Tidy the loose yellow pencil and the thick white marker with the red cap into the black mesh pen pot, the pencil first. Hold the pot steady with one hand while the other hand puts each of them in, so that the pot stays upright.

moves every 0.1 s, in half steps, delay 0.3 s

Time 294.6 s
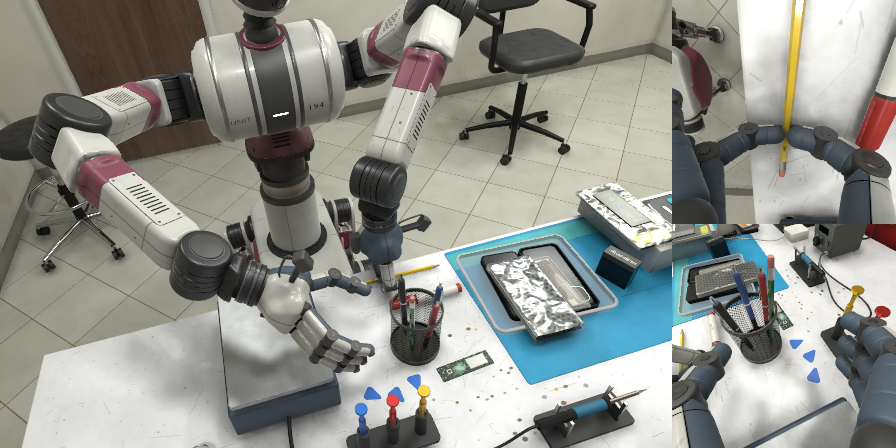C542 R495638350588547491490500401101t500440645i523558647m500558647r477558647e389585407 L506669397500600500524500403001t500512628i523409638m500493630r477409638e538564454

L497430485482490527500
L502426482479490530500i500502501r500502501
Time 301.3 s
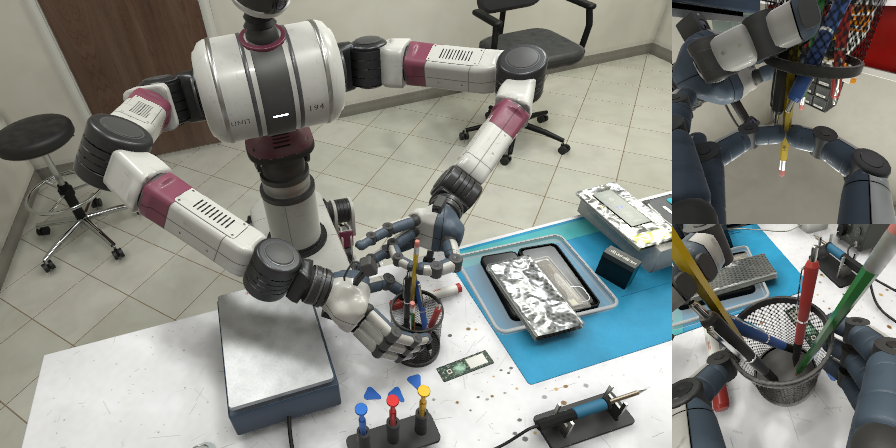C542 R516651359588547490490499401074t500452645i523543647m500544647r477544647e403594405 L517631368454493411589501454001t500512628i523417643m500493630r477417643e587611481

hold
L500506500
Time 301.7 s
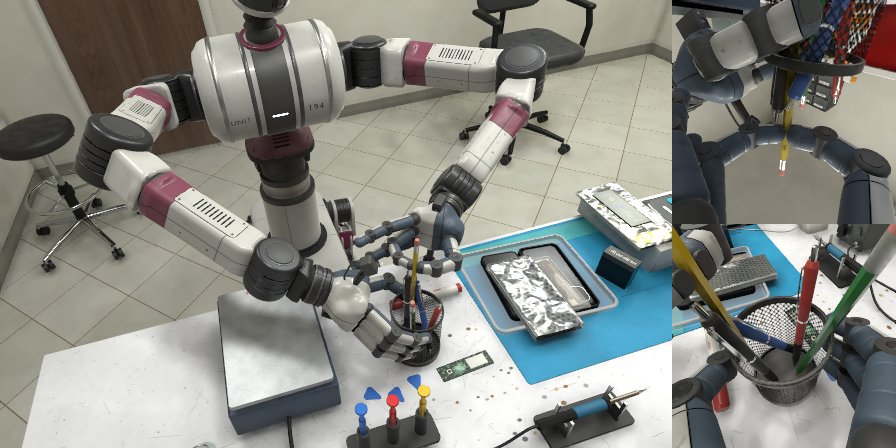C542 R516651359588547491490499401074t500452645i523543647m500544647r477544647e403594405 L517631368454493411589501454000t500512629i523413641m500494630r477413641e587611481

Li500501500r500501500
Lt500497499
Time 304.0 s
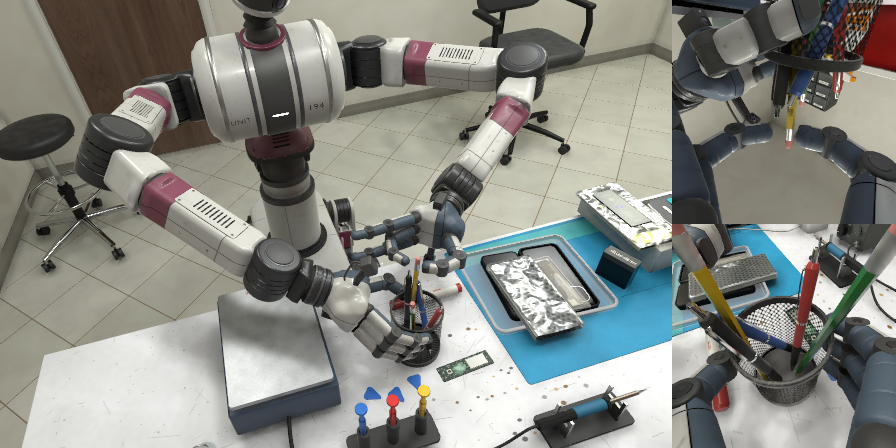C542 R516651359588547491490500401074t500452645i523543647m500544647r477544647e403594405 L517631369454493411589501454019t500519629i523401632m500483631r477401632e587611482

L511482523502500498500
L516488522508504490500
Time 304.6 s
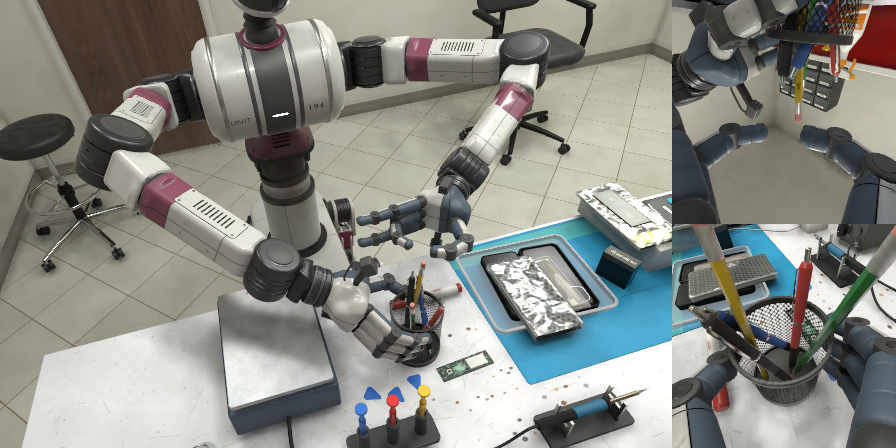C542 R516651359588547491490500401074t500452645i523543647m500544647r477544647e403594405 L521628374451502413587498451026t500523629i523401633m500479631r477401633e590606490

L517508508525516473500
L519508506522516474500
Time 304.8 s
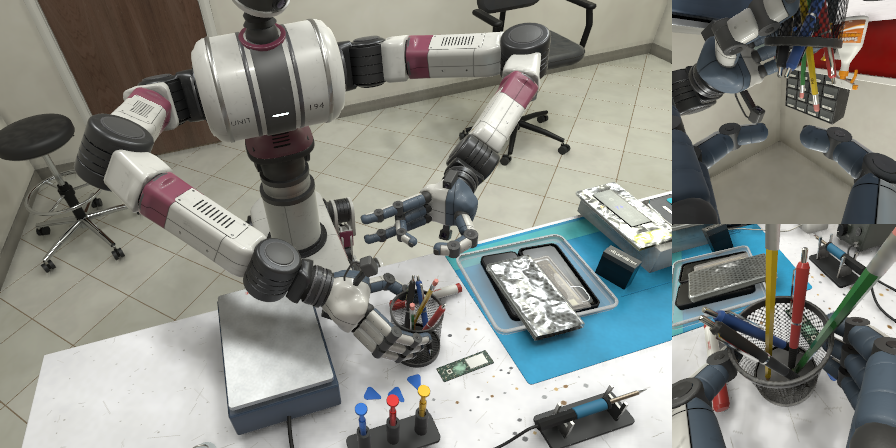C542 R516651359588547491490500401074t500452645i523543647m500544647r477544647e403594405 L522628376448514416584494447026t500523629i523401633m500479631r477401633e591602492

L517510506522516474500
L517514506524518475500
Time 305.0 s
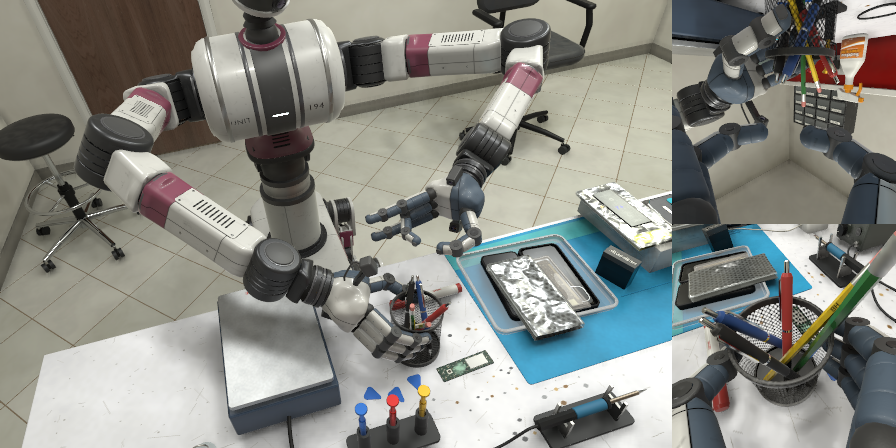C542 R516651359588547491490500401074t500452645i523543647m500544647r477544647e403594405 L524629376445524420581491442026t500523629i523401633m500479631r477401633e591602493

L517516506524520475500
L519520508524520475500e487476477
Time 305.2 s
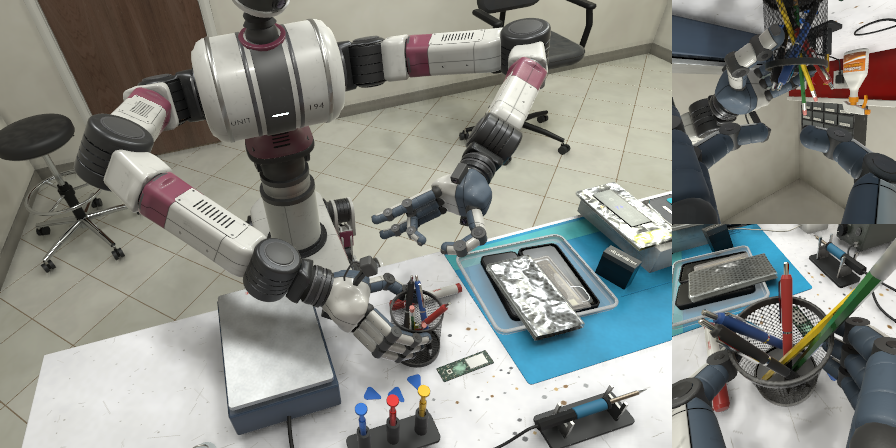C542 R516651359588547491490499401074t500452645i523543647m500544647r477544647e403594405 L526630377444535425577489437026t500523629i523401633m500479631r477401633e591601493

L519520508524520477500
L519522508524520477500
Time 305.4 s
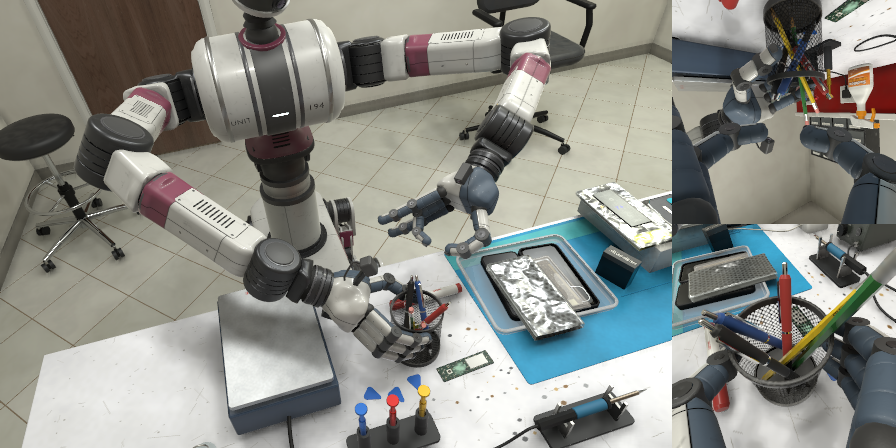C542 R516651359588547490490499401074t500452645i523543647m500544647r477544647e403594405 L528633378442550435569487429026t500523629i523401633m500479631r477401633e590600490

L519526508524520477500
L521528509524522477500
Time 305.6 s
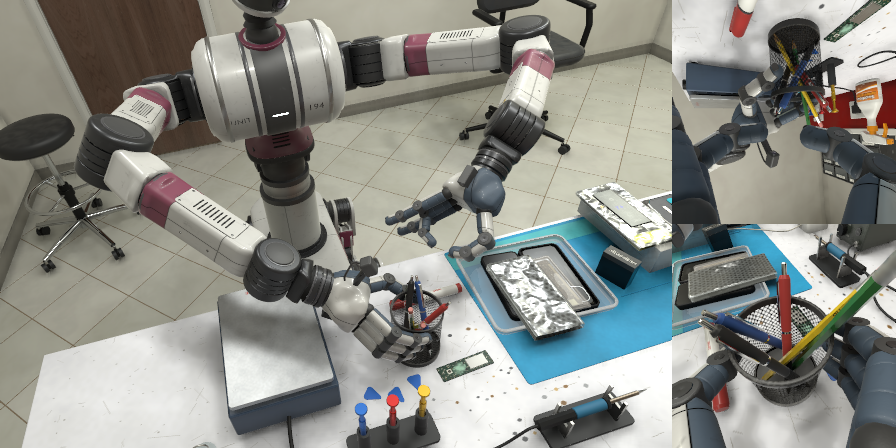C542 R516651359588547490490499401074t500452645i523543647m500544647r477544647e403594405 L530634379443557442564487425026t500523629i523401633m500479631r477401633e589598489

L521530509523522479500
L518532510525522479500
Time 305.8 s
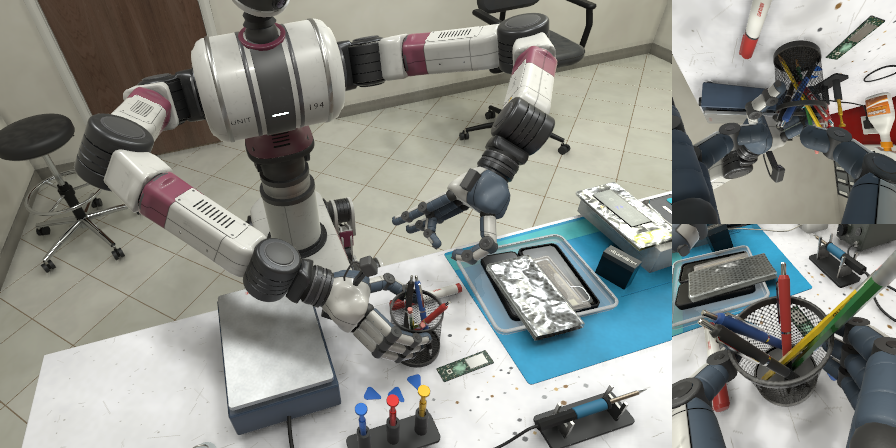C542 R516651359588547491490500401074t500452645i523543647m500544647r477544647e403594405 L532638381444569454556490418026t500523629i523401633m500479631r477401633e586595484

L518534512525522479500
L518534512523524479500
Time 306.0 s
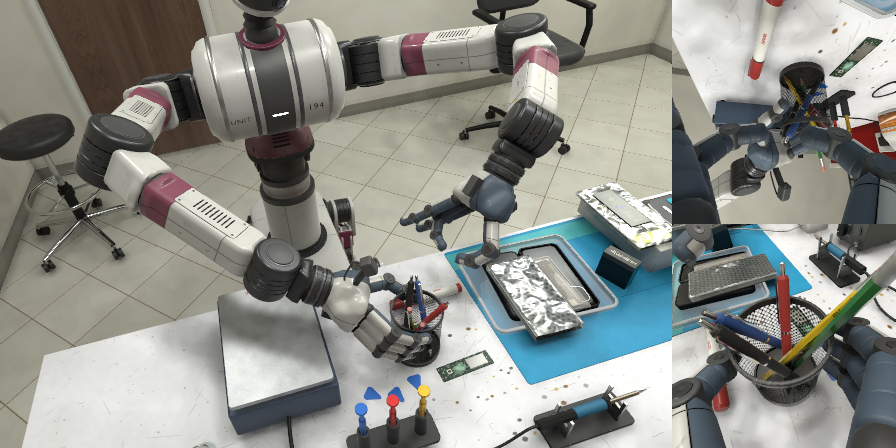C542 R516651359588547490490499401074t500452645i523543647m500544647r477544647e403594405 L535641382447577465548493412026t500523629i523401633m500479631r477401633e584594480

L519536515523522481500
L517536516520518486500
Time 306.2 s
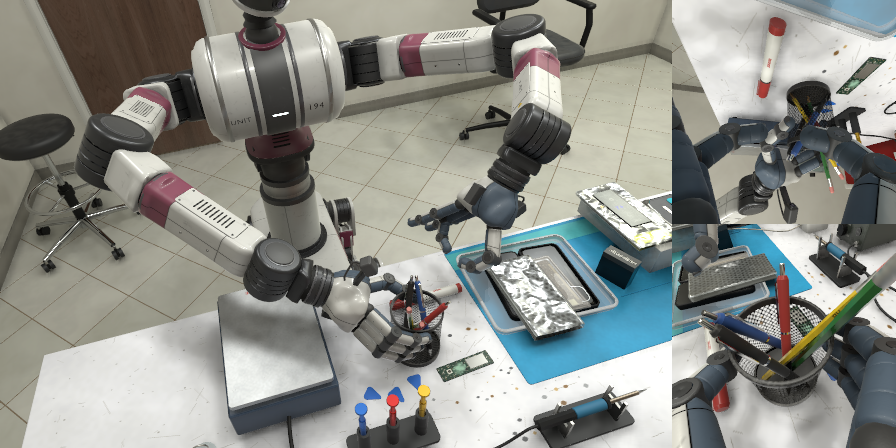C542 R516651359588547490490499401074t500452645i523543647m500544647r477544647e403594405 L537645384450583477540498408026t500523629i523401633m500479631r477401633e581593475

L515534516515514489500
L510524510508508494500
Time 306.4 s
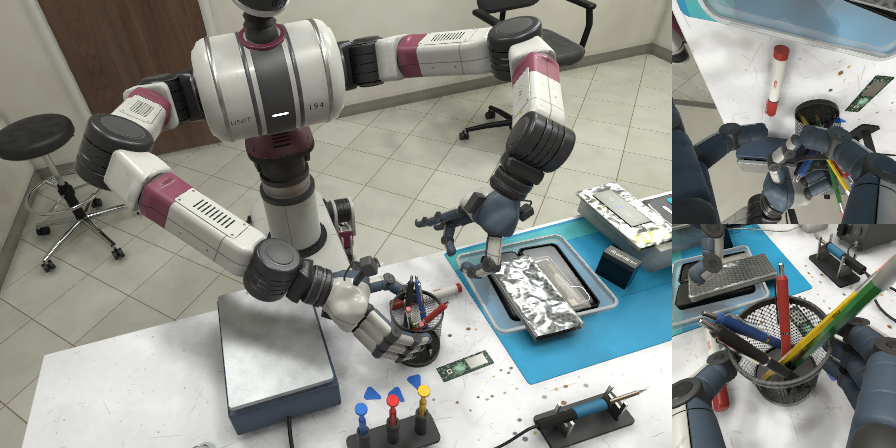C542 R516651359588547490490499401074t500452645i523543647m500544647r477544647e403594405 L538648385454587485533502406026t500523629i523401633m500479631r477401633e579593473

hold
hold
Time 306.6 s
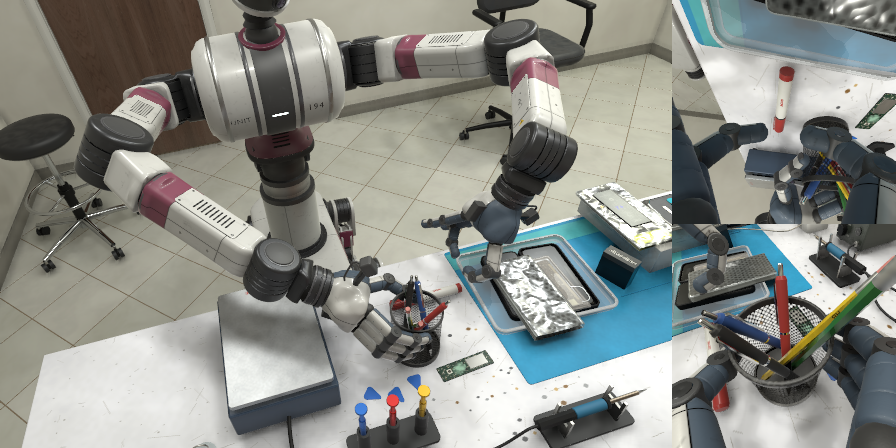C542 R516651359588547490490499401074t500452645i523543647m500544647r477544647e403594405 L540653387458591495526508404026t500523629i523401633m500479631r477401633e576594468

hold
hold
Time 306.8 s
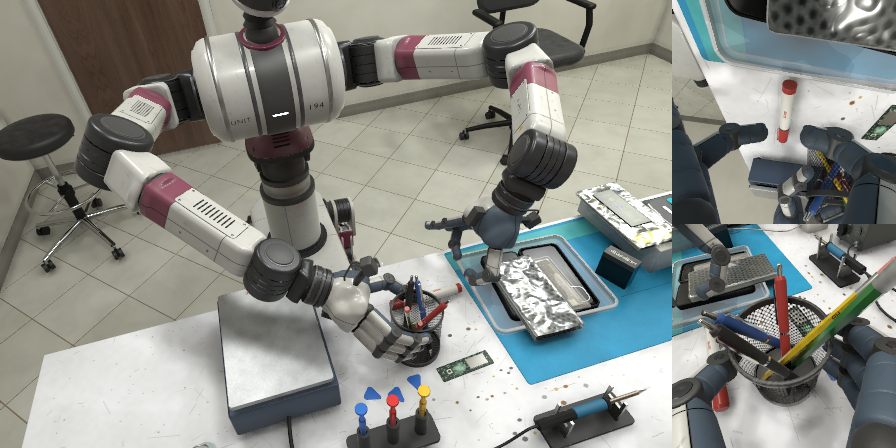C542 R516651359588547491490499401074t500452645i523543647m500544647r477544647e403594405 L541654388459591497525508404026t500523629i523401633m500479631r477401633e576594468

hold
L500498500
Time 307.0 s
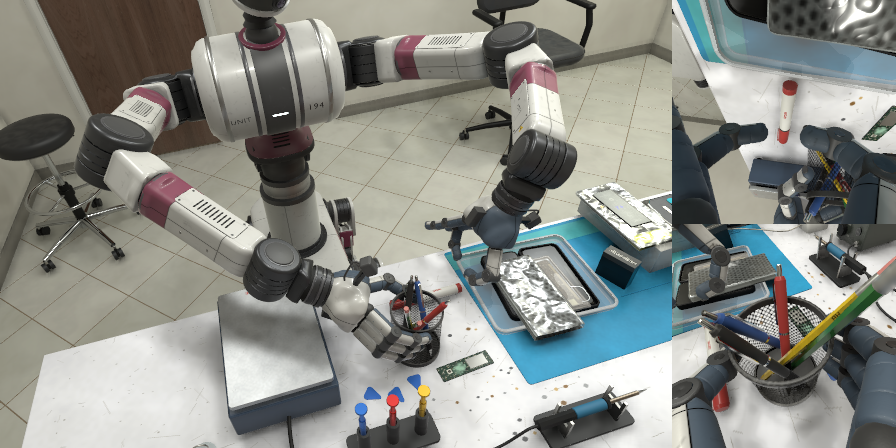C542 R516651359588547491490499401074t500452645i523543647m500544647r477544647e403594405 L541654388459591497525508404026t500523629i523401633m500479631r477401633e576594468

hold
hold
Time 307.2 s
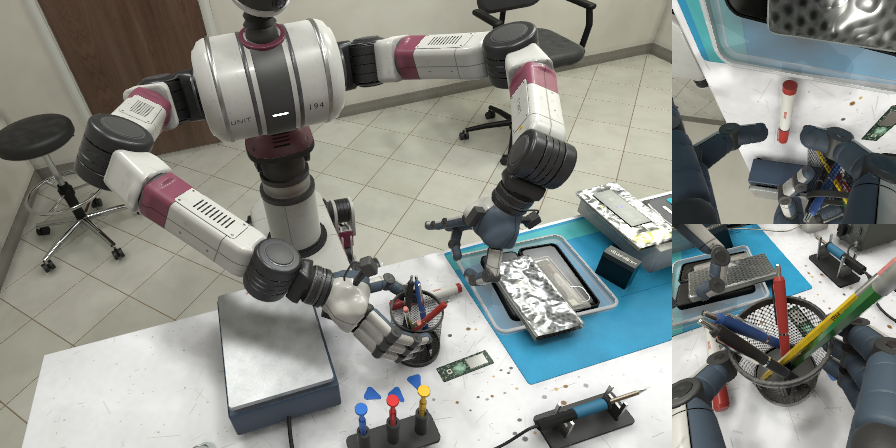C542 R516651359588547491490500401074t500452645i523543647m500544647r477544647e403594405 L541654388459591497526508404026t500523629i523401633m500479631r477401633e576594468

hold
L496518499
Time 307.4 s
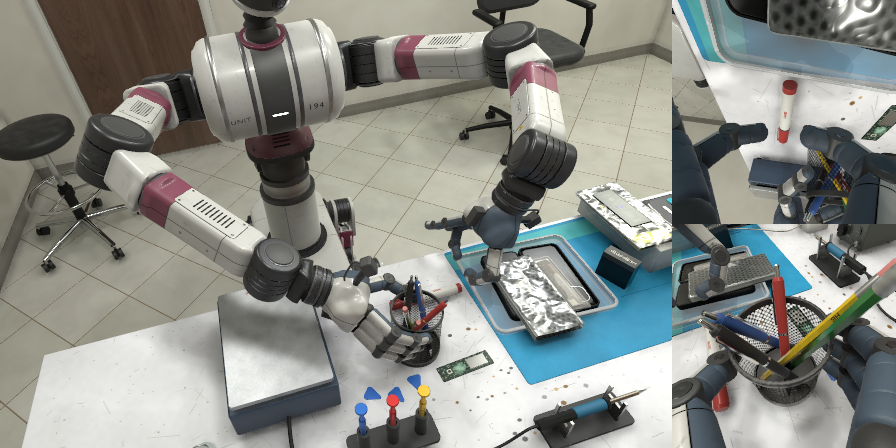C542 R516651359588547491490500401074t500452645i523543647m500544647r477544647e403594405 L541653388459591497526508404026t500523629i523401633m500479631r477401633e576594468

L494538499
L492548498
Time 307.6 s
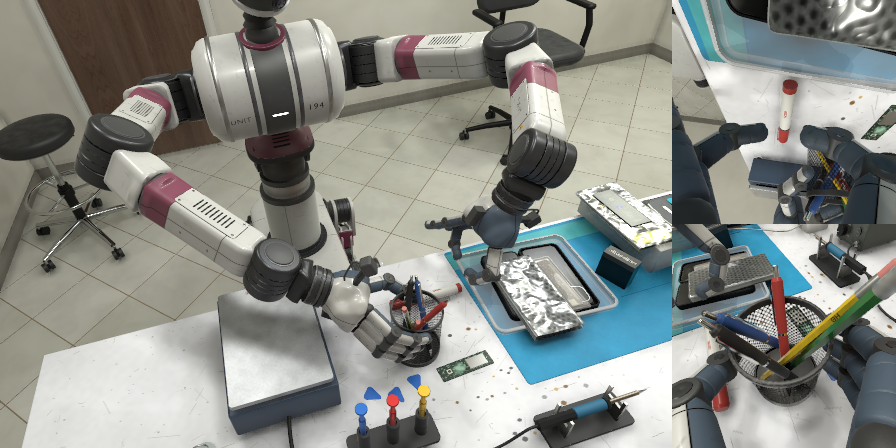C542 R516651359588547491490500401074t500452645i523543647m500544647r477544647e403594405 L541653388459591497526508404026t500523629i523401633m500479631r477401633e576594468

L492546500
L492540500
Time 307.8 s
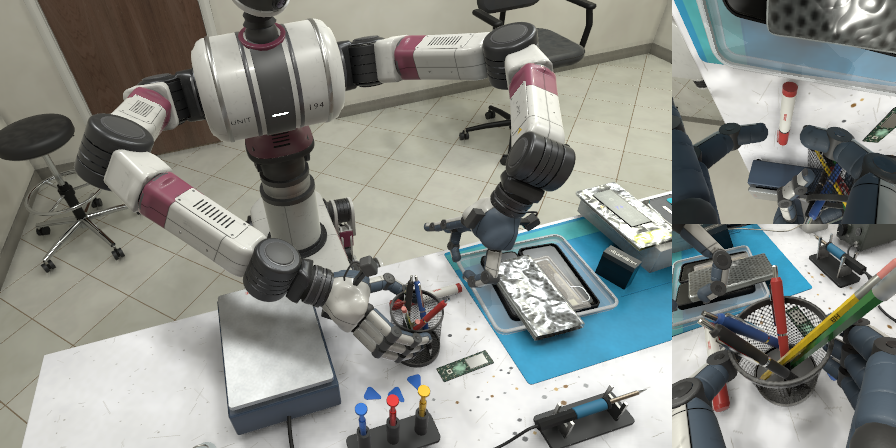C542 R516651359588547491490500401074t500452645i523543647m500544647r477544647e403594405 L540657388459591497526508404026t500523629i523401633m500479631r477401633e576596468

L494534499
L494528499
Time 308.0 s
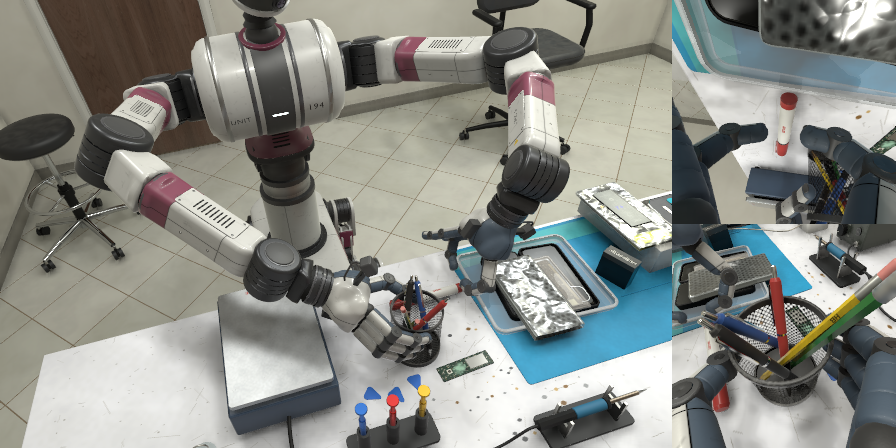C542 R516651359588547491490500401074t500452645i523543647m500544647r477544647e403594405 L539662388459591497525508404026t500523629i523401633m500479631r477401633e576598467

L496518499
L498510500
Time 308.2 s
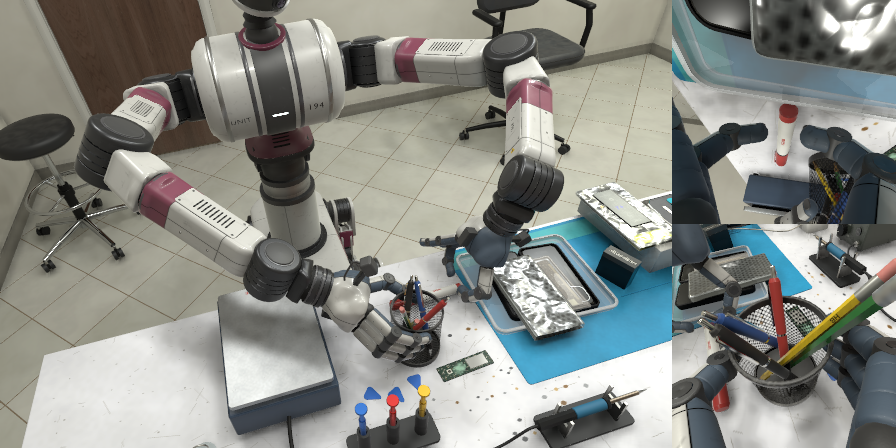C542 R516651359588547491490499401074t500452645i523543647m500544647r477544647e403594405 L539666388459591497526508404026t500523629i523401633m500479631r477401633e576599467

hold
hold
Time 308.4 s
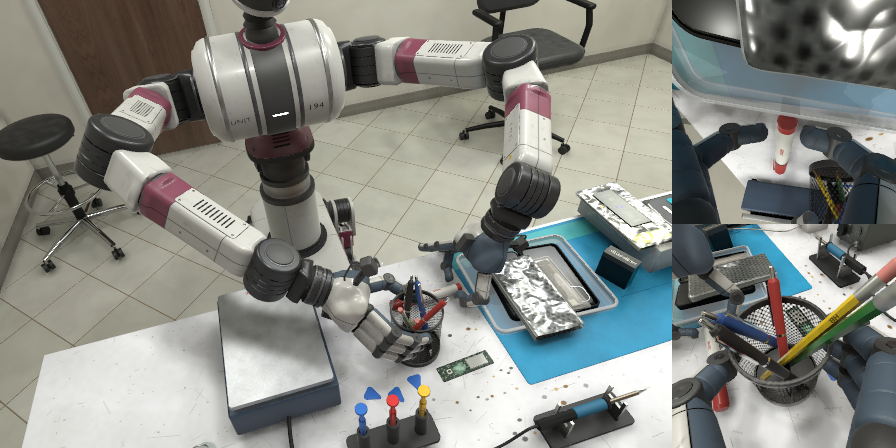C542 R516651359588547491490500401074t500452645i523543647m500544647r477544647e403594405 L538668387459591497526508404026t500523629i523401633m500479631r477401633e576600466

Lt500495500m500504500
Lt500494500m500505500
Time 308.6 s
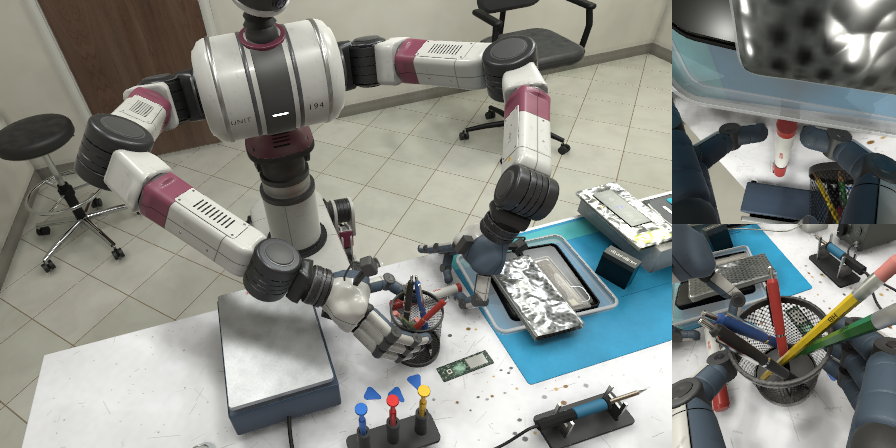C542 R516651359588547491490499401074t500452645i523543647m500544647r477544647e403594405 L538669387459591497526508404026t500523629i523401633m500479631r477401633e576600466

Lm500505500
Li500496497m500505500
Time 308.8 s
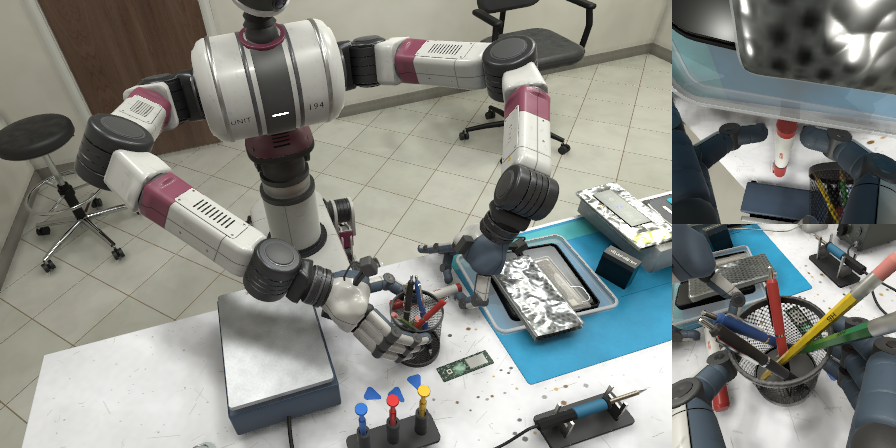C542 R516651359588547491490500401074t500452645i523543647m500544647r477544647e403594405 L538669387459591497526508404025t500522629i523401633m500479631r477401633e576600466

Lt500498500m500505500
Lt500498500m500505500
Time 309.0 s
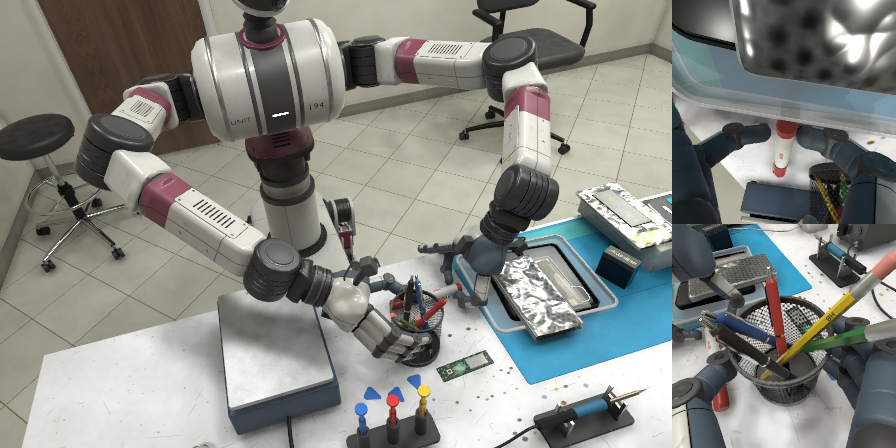C542 R516651359588547491490500401074t500452645i523543647m500544647r477544647e403594405 L538669387459591497526508404018t500518629i523401633m500483631r477401633e576600466

Lt500501500m500502499r500496497
Lt500499499i500501501m500505497r500498498
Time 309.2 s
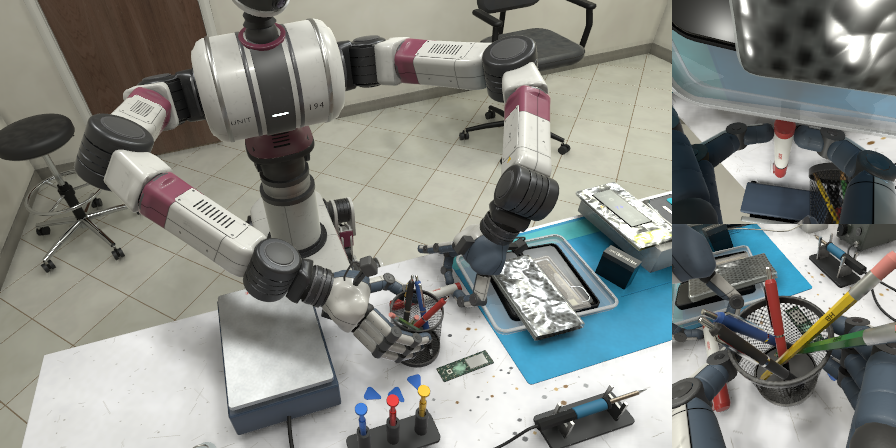C542 R516651359588547491490500401074t500452645i523543647m500544647r477544647e403594405 L538669387459591497526508404015t500517629i523399631m500485631r477401633e576600466

Lt500497498i500506505m500508495r500502502
Lt500498498m500504497r500506505
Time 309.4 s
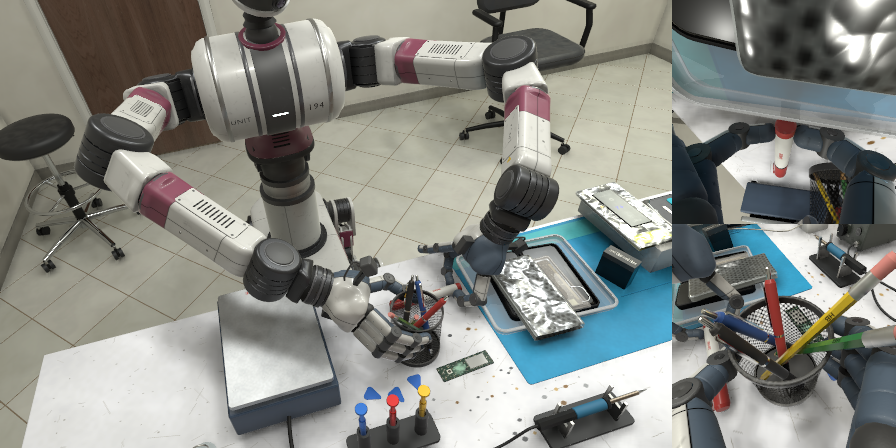C542 R516651359588547491490499401074t500452645i523543647m500544647r477544647e403594405 L538669388459591497526508404014t500517629i523398630m500486631r477401632e576600466

Lt500497499i500506505m500504499r500506505
Li500506505m500504499r500506505
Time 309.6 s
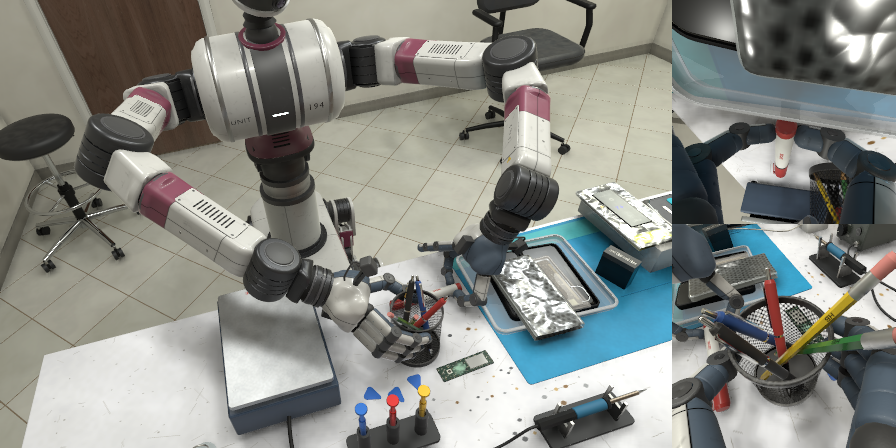C542 R516651359588547491490500401074t500452645i523543647m500544647r477544647e403594405 L538669388459591497526508404013t500517628i523399631m500487630r477400631e576600466

L498502500t500496499i500506505m500505498r500505503
Lt500496498i500507505m500507497r500504503
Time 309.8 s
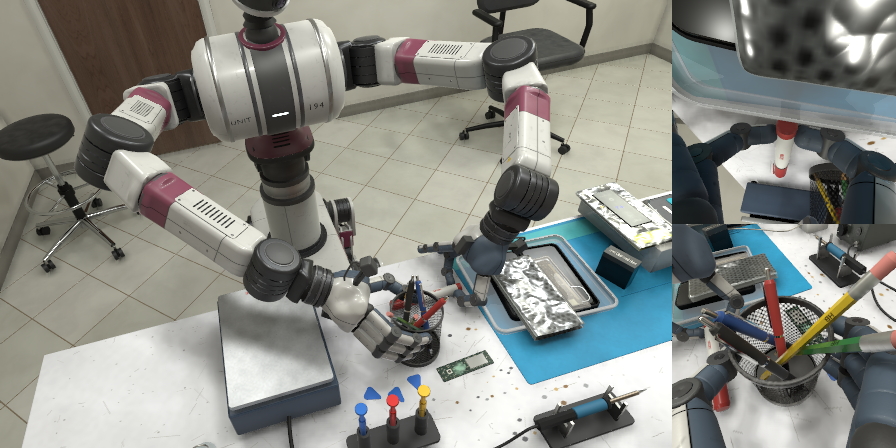C542 R516651359588547491490499401074t500452645i523543647m500544647r477544647e403594405 L538669388459591497526508404013t500517628i523402633m500487630r477404635e576600466

Lt500495498i500508506m500508496r500503502
Lm500509496
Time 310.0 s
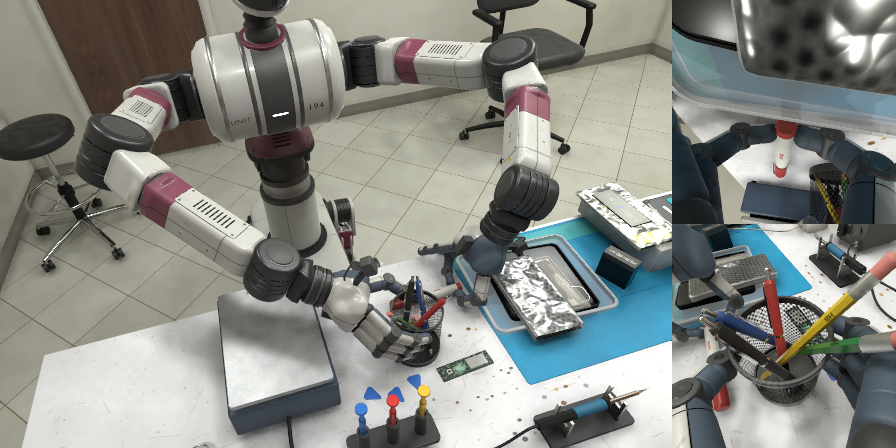C542 R516651359588547491490499401074t500452645i523543647m500544647r477544647e403594405 L538669388459591497526508404013t500517628i523402633m500487630r477406636e576600466

Lt500494497i500506505m500509495
Li500508505r500501501
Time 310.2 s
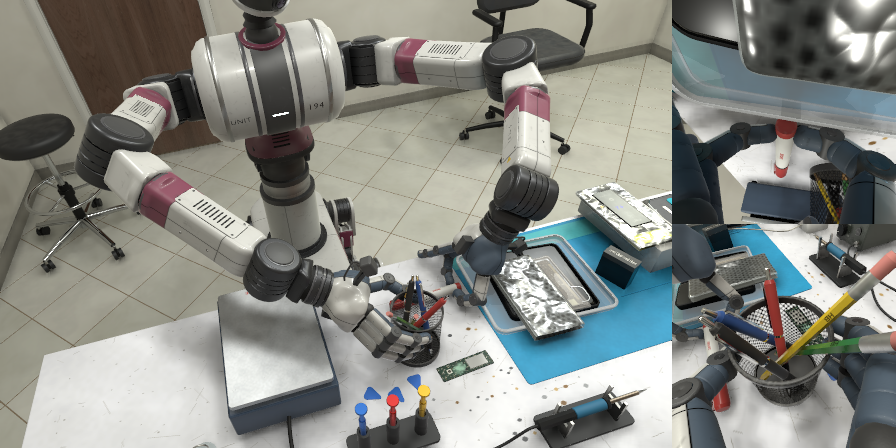C542 R516651359588547491490499401074t500452645i523543647m500544647r477544647e403594405 L538669388459591497525509404012t500517628i523403634m500487630r477411640e576600466

Lt500493497m500510495r500503502
L500504498498500500500
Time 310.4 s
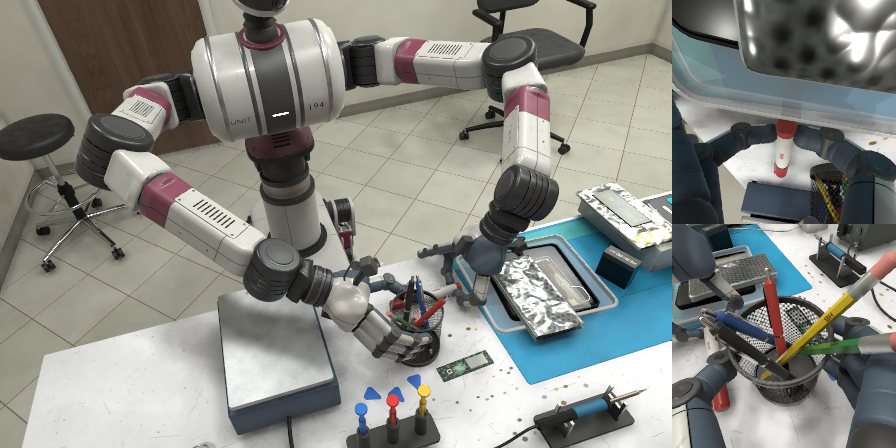C542 R516651359588547491490499401074t500452645i523543647m500544647r477544647e403594405 L538669388459591498525509404011t500517628i523404635m500488630r477411640e576600466

Lr500501500
L498502498
